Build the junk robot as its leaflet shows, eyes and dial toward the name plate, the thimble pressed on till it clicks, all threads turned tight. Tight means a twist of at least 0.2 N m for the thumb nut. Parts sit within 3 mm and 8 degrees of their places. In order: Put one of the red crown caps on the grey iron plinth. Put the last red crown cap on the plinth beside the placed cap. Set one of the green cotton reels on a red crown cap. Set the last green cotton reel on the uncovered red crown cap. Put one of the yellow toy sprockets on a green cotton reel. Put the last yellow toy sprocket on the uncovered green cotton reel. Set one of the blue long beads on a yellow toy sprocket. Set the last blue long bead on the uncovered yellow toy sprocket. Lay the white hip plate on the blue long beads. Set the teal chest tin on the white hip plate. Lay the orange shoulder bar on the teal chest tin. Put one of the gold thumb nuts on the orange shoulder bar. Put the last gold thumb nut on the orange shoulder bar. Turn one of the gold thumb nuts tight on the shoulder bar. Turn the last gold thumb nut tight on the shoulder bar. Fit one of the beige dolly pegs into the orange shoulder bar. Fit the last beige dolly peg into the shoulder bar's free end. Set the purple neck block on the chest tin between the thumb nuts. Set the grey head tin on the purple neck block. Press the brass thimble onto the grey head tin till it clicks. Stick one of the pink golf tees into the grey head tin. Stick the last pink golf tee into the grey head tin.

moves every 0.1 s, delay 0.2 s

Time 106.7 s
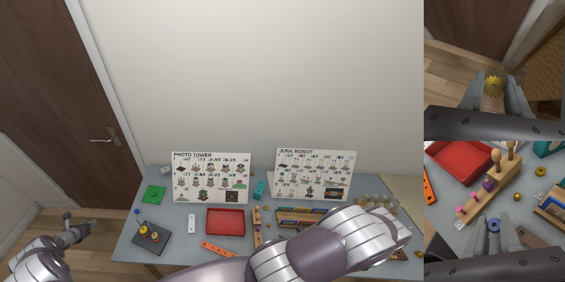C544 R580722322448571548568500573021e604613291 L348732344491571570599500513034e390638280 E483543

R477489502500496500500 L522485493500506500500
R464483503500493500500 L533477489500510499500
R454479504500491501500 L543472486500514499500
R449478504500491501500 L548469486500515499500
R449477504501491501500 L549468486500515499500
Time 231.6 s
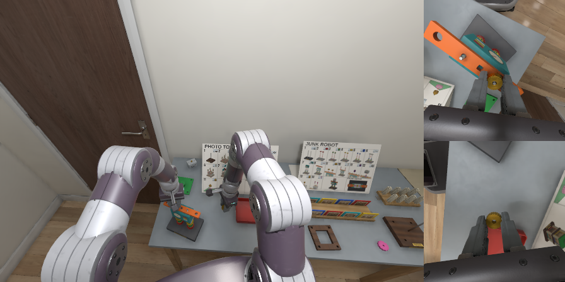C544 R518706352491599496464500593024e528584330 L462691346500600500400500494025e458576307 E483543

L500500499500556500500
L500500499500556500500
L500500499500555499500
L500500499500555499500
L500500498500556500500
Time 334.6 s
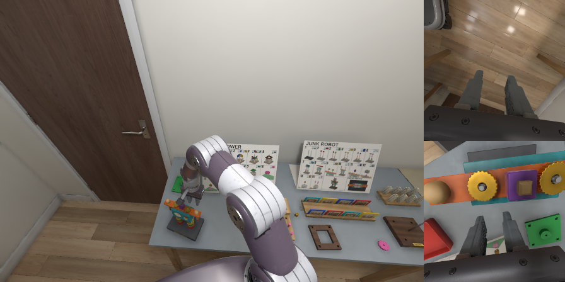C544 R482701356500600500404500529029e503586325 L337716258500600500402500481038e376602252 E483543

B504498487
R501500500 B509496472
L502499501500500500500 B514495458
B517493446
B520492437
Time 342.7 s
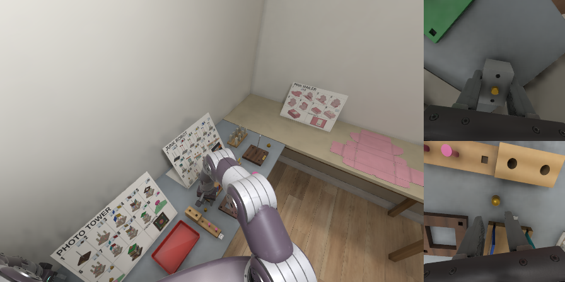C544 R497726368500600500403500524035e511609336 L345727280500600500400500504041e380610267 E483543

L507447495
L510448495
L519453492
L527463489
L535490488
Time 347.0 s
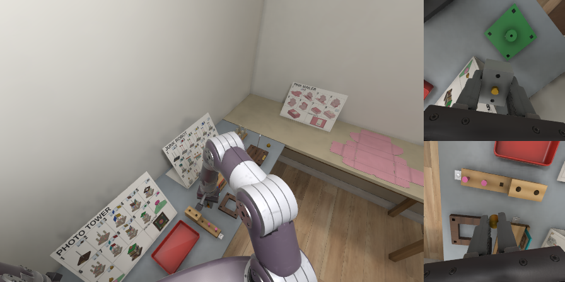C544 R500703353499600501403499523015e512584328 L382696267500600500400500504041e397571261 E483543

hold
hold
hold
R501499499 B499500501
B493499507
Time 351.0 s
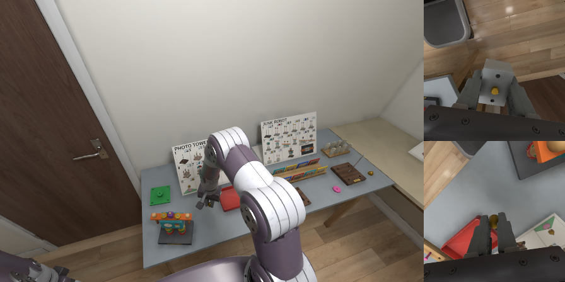C544 R501698351500600500403500523015e514578325 L387694272499600500401499513041e400569264 E483543

L540484536500521499500
L540485536501521499500
L539484536501521499500
L539484536501521499500
L539484537501521499500
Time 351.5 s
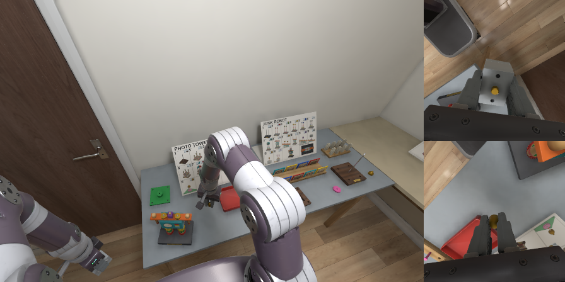C544 R500698351500600500403500523015e514578324 L407686291499600500413499549041e417562277 E483543

L540484537500521499500
L540484537500521499500
L539484537501521499500
L539484537501521499500
L539485536500521499500
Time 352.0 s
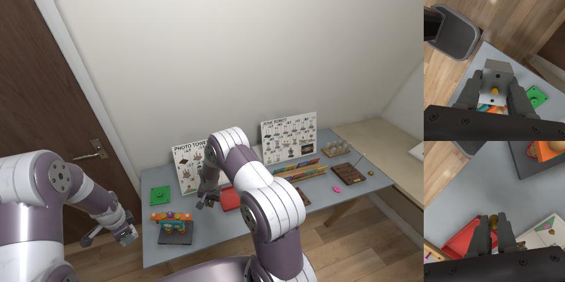C544 R500698351500600500403500523015e513578324 L427677312499600500438500579041e435557284 E483543

L539485536500521499500
L539486538501521499500
L540488538501521498500
L540493537500521498500
L538499535500520499500
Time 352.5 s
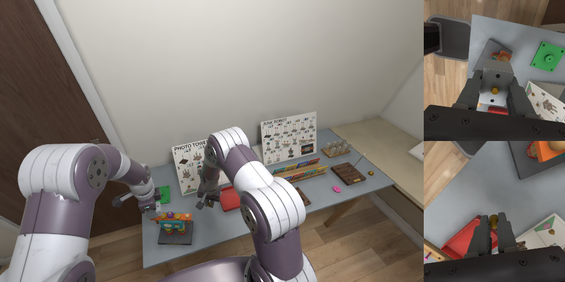C544 R500698351500600500403500523015e513578324 L448670332499600500473500596041e448557289 E483543

L528509526501515499500
L516516515501509499500
L507511506
L502503501501501500500
hold
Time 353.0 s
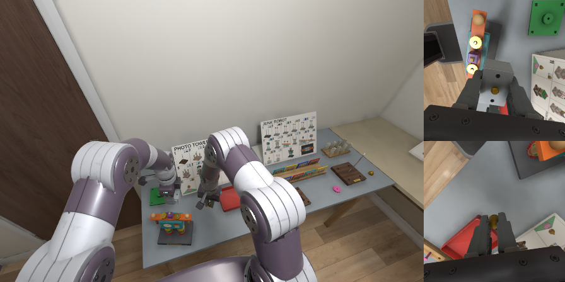C544 R500698351500600500403500523015e513578324 L462673346500600500499500600041e456565298 E483543

hold
hold
hold
L499500499
hold
hold
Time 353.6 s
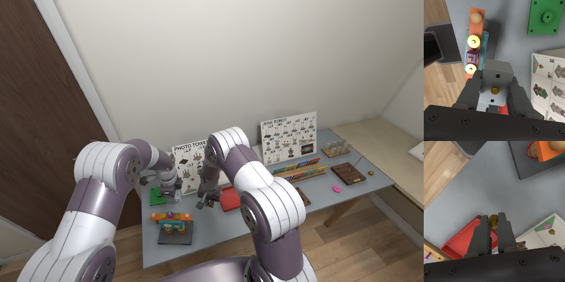C544 R500698351500600500403500523015e513578324 L462673346500600500500500600041e457565299 E483543

L499499499
hold
hold
L499500494
L498500488
L496500484
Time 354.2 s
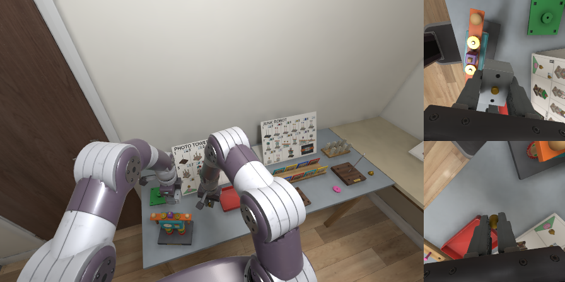C544 R500698351500600500403500523015e513578324 L462674346500600500500500600041e457565299 E483543

L495500481
L495501480500501500500
L495502481
L496504485
L498506489
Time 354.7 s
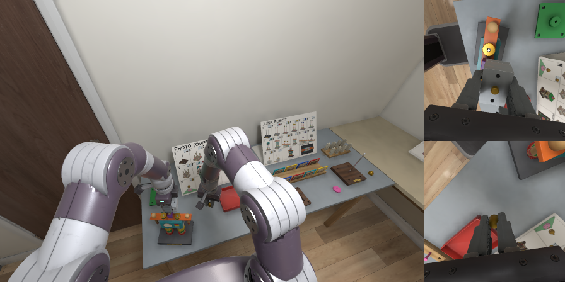C544 R500698351500600500403500523015e513578324 L460675337500600501500499600041e456562295 E483543

L499506493
L500504497
L500502498
L500500499
hold
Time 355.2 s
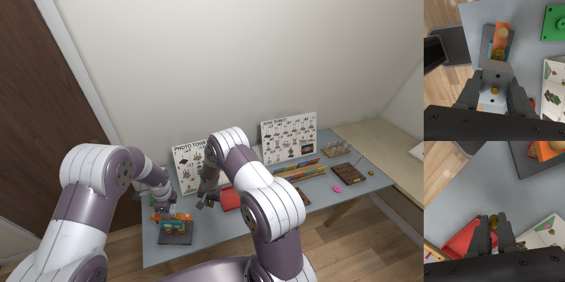C544 R500698351500600500403500523015e513578324 L459678333500600500501500600041e455562295 E483543

hold
L500502499
L501504499
L501504499
L500503498
L500501498
hold
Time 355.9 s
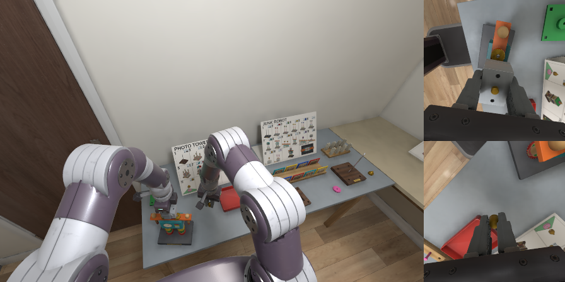C544 R500698351500600500403500523015e513578324 L459679333500600500501500600041e456564296 E483543

hold
L500502499
L499504499
L499503499
hold
hold
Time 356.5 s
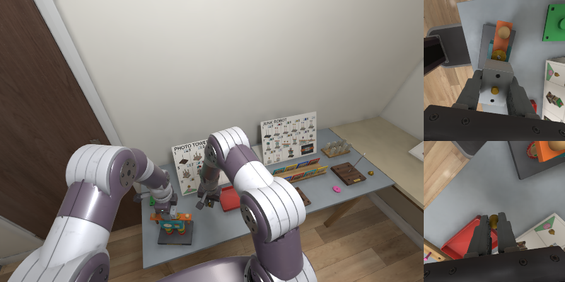C544 R500698351500600500403500523015e513578324 L459681333500600500501500600041e456565296 E483543

L500500499500500500513
hold
hold
hold
hold
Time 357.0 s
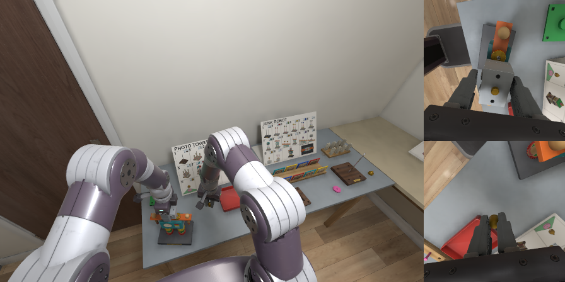C544 R500698351500600500403500523015e513578324 L459681333500600500501500600054e456565297 E483543

hold
R499488499 L500493499
R496476498 L500486499
R488464495 L500476499
R479458491 L498470498
R470460488500499500500 L488469493
R463467487 L477473488
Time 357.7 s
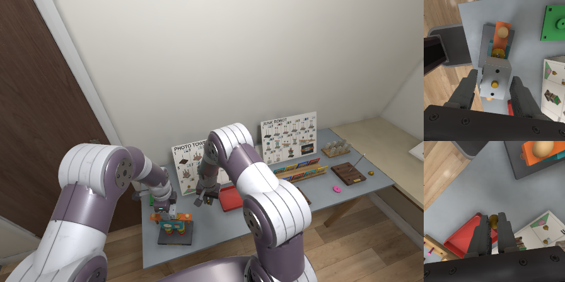C544 R498689350500600500403499523015e514571319 L459675333500600500501500600054e455561293 E483543

R457474486499499500500 L465485483
R453479484 L456497480
R452483483499499500500 L453505478
R453486484 L453507476
R461489486500499501500 L454508477
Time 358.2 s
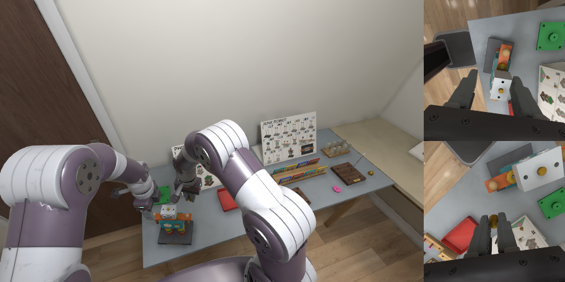C544 R478672344500600500402500521015e507562309 L445665327500600501501499600054e447553284 E483543

R473492489 L454509477
R486495494 L454509477
L456508478
R500500499 L464507481
L474505486
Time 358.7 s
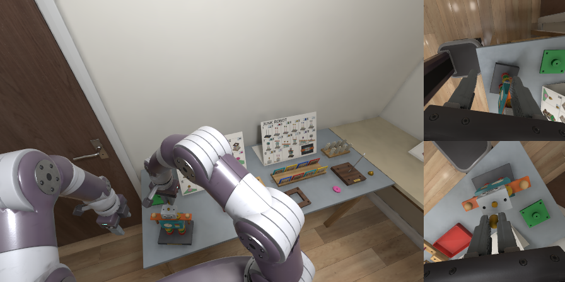C544 R461667338500600500402500520015e500562304 L420670315501600501500499600054e434553281 E483543

L487502492
hold
L501500499500500500500
hold
hold
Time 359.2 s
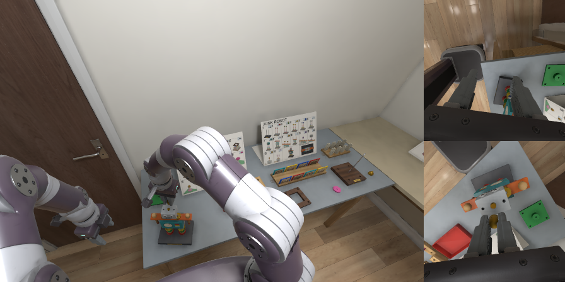C544 R460667337500600500402500520015e499563304 L408672309500600500501500600054e427555279 E483543

hold
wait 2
L502498499
hold
L502499500
hold
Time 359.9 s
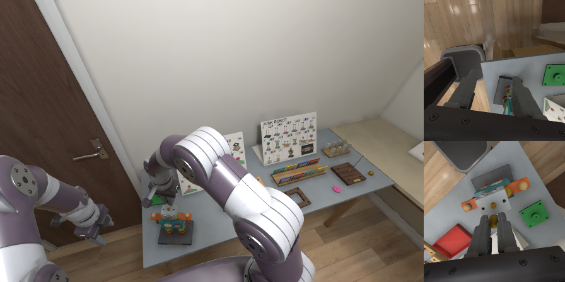C544 R460667337500600500402500520015e499563304 L408672309500600500501500600054e427555279 E483543

hold
R500501495 L501499499
R499503492
R499505491
R500507492
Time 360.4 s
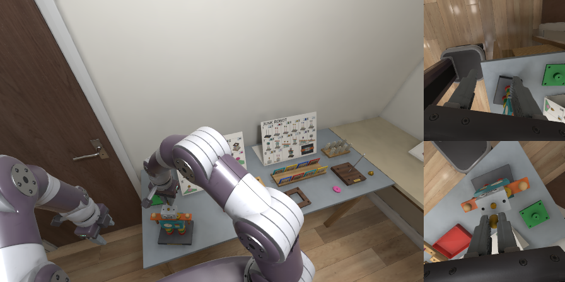C544 R460667337500600500402500520015e499563304 L408672309500600500501500600054e427555279 E483543

R500507494
R500504497
R501501499
hold
hold
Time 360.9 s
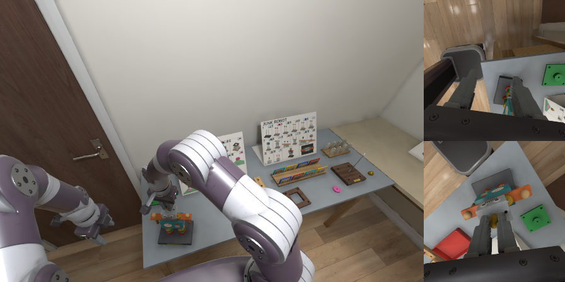C544 R459671334500600500402500520015e497564303 L408672309500600500501500600054e427555279 E483543

hold
R501502499
R501504499
R501504500
R501503500
R501502499
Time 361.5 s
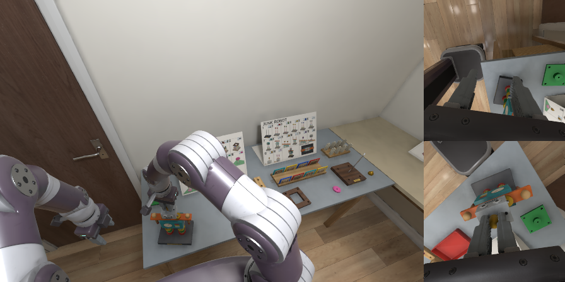C544 R459672334500600500402500520015e497565304 L408672309500600500501500600054e427555279 E483543

hold
hold
R502503499
R502506499
R502508499
R502510499
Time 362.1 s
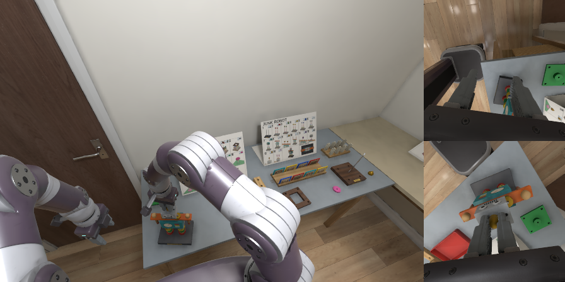C544 R459673334499600500402499520015e497565304 L408672309500600500501500600054e427555279 E483543

R502511499
R502512499
hold
hold
hold
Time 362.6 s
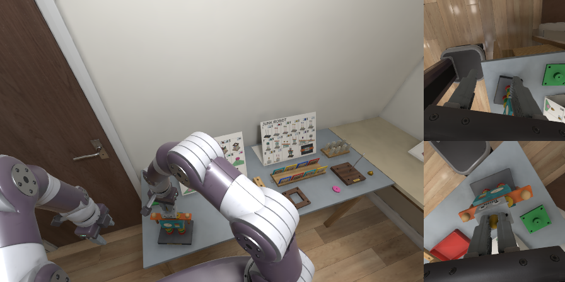C544 R458673335499600501402499520015e496566305 L407672310500600501501499600054e426555280 E483543

R502504499
R502498499
R502496499
hold
hold
hold
